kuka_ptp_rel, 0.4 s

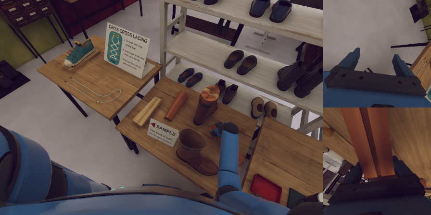R joints 10 5 82 2 -61 -48, 554 -289 103, 44 -5 -90, -55 78 -31, 84. L joints 74 -3 120 0 -82 -142, 199 645 284, 15 56 -82, 90 27 35, 94. Torso joints 753. Base. Head 8 56. Camera 100 10 967, 55 8 -83, 15 -99 0

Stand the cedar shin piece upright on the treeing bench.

R: PTP_REL {A1 3.04, A2 -7.99, A3 11.85, A4 2.84, A5 9.76, A6 4.54}
R: GRIP(76.0)
L: PTP_REL {A1 0.15, A2 -0.08, A3 0.14, A4 0.12, A5 -0.03, A6 -0.11}
